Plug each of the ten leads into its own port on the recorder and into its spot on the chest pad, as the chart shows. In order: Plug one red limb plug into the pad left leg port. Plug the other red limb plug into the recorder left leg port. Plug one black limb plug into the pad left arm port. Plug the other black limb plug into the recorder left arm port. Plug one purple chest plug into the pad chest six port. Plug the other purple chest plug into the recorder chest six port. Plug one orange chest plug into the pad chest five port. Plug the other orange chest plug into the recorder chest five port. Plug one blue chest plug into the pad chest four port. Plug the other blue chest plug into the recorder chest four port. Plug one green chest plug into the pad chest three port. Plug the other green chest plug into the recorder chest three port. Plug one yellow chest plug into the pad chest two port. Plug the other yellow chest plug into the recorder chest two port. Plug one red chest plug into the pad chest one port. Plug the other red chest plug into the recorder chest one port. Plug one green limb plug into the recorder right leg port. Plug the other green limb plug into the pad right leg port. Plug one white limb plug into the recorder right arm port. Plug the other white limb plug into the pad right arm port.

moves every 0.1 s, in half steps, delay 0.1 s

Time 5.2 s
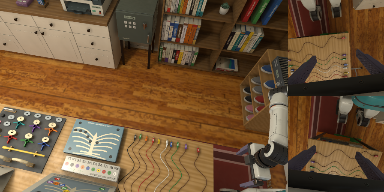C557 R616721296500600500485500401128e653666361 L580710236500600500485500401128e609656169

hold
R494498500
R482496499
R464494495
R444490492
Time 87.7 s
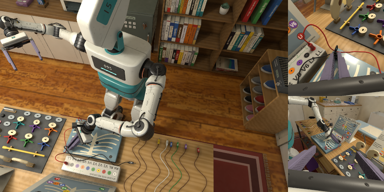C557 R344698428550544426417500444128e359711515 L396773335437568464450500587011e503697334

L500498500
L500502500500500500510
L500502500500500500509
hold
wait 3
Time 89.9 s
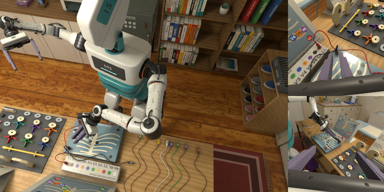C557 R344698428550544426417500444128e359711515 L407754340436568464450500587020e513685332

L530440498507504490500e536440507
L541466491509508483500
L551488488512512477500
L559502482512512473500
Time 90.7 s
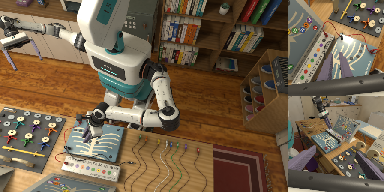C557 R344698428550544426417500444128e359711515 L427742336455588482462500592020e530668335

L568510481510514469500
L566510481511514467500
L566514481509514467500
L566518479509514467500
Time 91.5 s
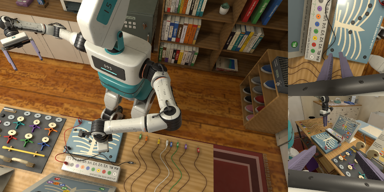C557 R344698428550544426417500444128e359711515 L455748328497600500481500598020e530668335

L564524479502514468500e476500498
L564524477500514468500
L564522475501514466500
L564524477501514466500
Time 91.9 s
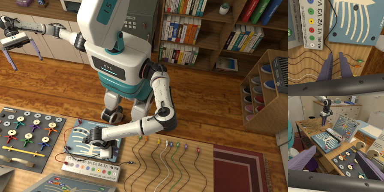C557 R344698428550544426417500444128e359711515 L471754322524597501493500600020e525668334

L558524478500514468500
L550528480498514468500
L539534485496514468500
L525538490496512470500
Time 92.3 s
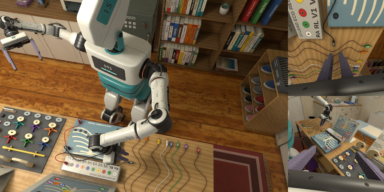C557 R344698428550544426417500444128e359711515 L484760318548588498504500600020e519672333

L515538493498510476500
L506530496499508484500
L502518498499506490500
L500508500
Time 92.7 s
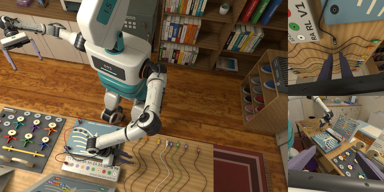C557 R344698428550544426417500444128e359711515 L487768316563577493512500599020e509678333

hold
hold
hold
L500512500
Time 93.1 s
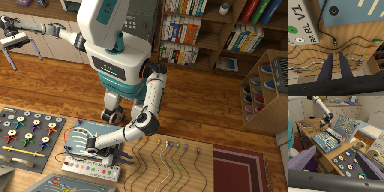C557 R344698428550544426417500444128e359711515 L488769316564576492513500599020e507679333

L500526502
L500540502
L500548502500500502500
L500544502
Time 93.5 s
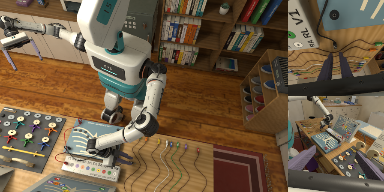C557 R344698428550544426417500444128e359711515 L488774316564576492513500599020e506682333

L500532500
L500522500500500502500
L500514500
hold
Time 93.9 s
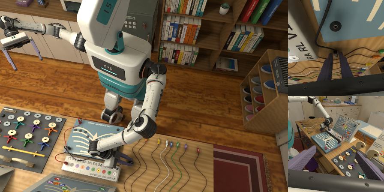C557 R344698428550544426417500444128e359711515 L488781316564577492513500599020e505686333

L500502500
L500500500500500500480
hold
hold
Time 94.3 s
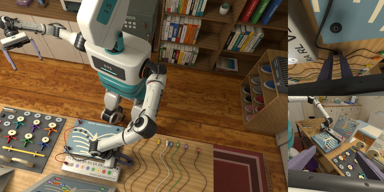C557 R344698428550544426417500444128e359711515 L488782316563577492513500599020e505687333

hold
hold
hold
L500488500
L498474500e502474502
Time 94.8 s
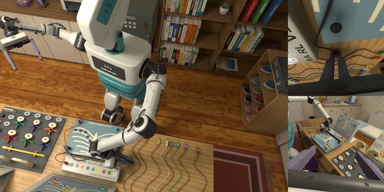C557 R344698428550544426417500444128e359711515 L488782316563577492513500599011e505687333

L494452502500500504500e510460501
L486432501502498506500
L472418500503498512500
L458414501503498518500
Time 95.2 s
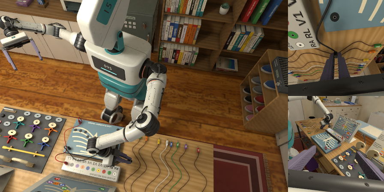C557 R344698428550544426417500444128e359711515 L485770316560580492512500599011e508679333

L444414500502498524500
L436416499504496528500
L434416501504496528500
L432416501504498530500
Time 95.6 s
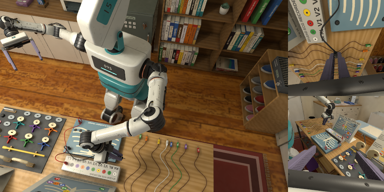C557 R344698428550544426417500444128e359711515 L473751316544590495510500599011e513669334

L430420501504498530500
L426426502504498530500
L415438508504498530500
L407450513502496530500e481484509
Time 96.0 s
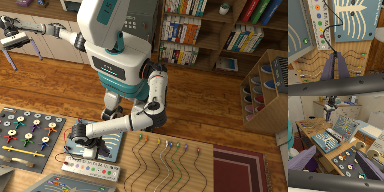C557 R344698428550544426417500444128e359711515 L457734317522598498509500600011e515662336

L398464518502496532500e475488508
L392472520502498532500e471496506
L388476522502498532500e467502506
L388476524502498532500e465504505
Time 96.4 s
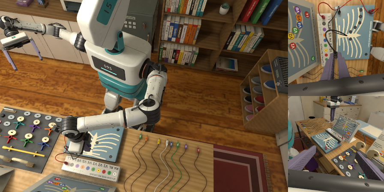C557 R344698428550544426417500444128e359711515 L434726321499600500507500600011e509660338

L388476524502498532500e467506506
L388476522502496532500e467504508
L394488518501496534500
L403504515502498532500
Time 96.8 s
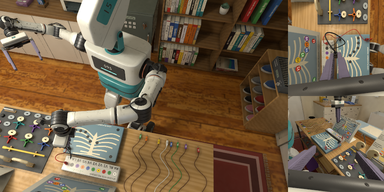C557 R344698428550544426417500444128e359711515 L409721326475597501504500600011e500661340

L417530508502498532500
L434550501500498532500
L463562487500498532500
L490562473502496532500
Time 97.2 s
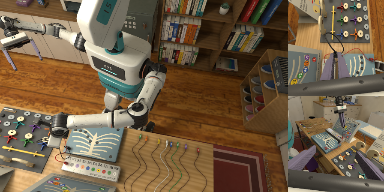C557 R344698428550544426417500444128e359711515 L392728328454589501503500600011e497668338

L523554458502496532500
L548544447500498530500
L556538446500498526500
L550540454500498522500
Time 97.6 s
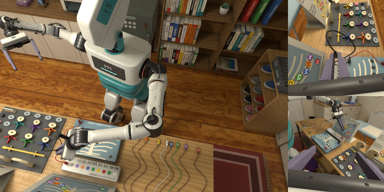C557 R344698428550544426417500444128e359711515 L398739318434575500501500600011e513680332

L534544468501500514500
L521548484499500508500
L511550491
L506552498
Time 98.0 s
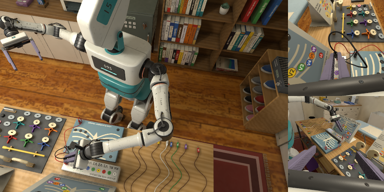C557 R344698428550544426417500444128e359711515 L405749312427569500500500600011e526691331

L504550498
L502542500
L502530500
L502518500
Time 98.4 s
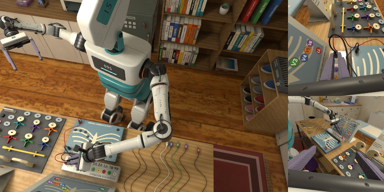C557 R344698428550544426417500444128e359711515 L406759312427569500500500600011e526696332

L500508500
hold
hold
hold
L502504498500500502500
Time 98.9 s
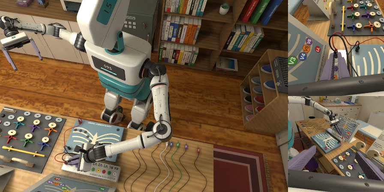C557 R344698428550544426417500444128e359711515 L406760312427569500500500600011e525697332

L504510496500500504500
L506514494502500506500
L504516494
L500516496500500504500
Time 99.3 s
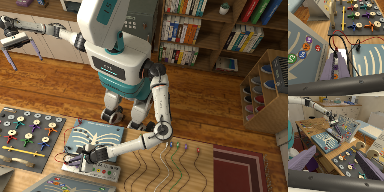C557 R344698428550544426417500444128e359711515 L407763311425567500500500600011e527700332

L496514500
L496512500
L494512500
L496514500
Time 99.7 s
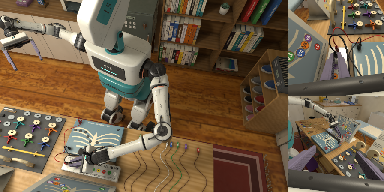C557 R344698428550544426417500444128e359711515 L406766311425566500500500600011e527702333

L500518500
L502522500e494502500
L502526500e492502499
L502524500e496508502
